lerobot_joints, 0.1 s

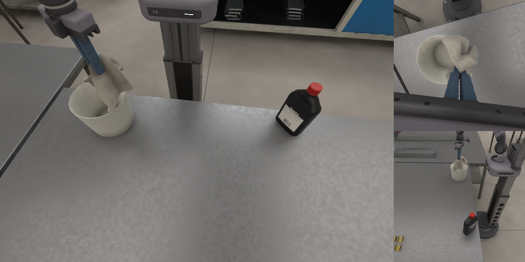R joints 23 21 112 0 47 -1, 411 -147 286, 0 1 -100, 39 92 1, 4. Torso joints 941. Camera 816 209 661, -52 -8 -85, -14 99 0
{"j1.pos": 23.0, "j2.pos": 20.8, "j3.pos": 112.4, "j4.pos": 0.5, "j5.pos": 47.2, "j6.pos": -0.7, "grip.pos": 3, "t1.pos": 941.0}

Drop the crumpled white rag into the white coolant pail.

{"j1.pos": 28.9, "j2.pos": 24.4, "j3.pos": 108.9, "j4.pos": 0.0, "j5.pos": 46.7, "j6.pos": -0.3, "grip.pos": 3, "t1.pos": 941.0}
